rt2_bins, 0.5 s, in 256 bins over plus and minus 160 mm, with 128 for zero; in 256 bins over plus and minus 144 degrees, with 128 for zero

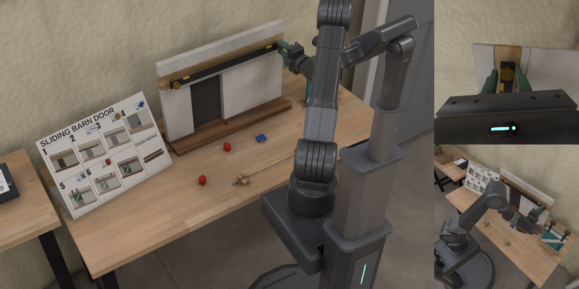R 665 -252 301, 100 8 0, 2 -15 -99, 35. Base. Camera -846 713 1430, 68 -30 -67, -44 -90 -4

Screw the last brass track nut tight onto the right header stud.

0 128 128 128 71 124 130 174 128 128 128
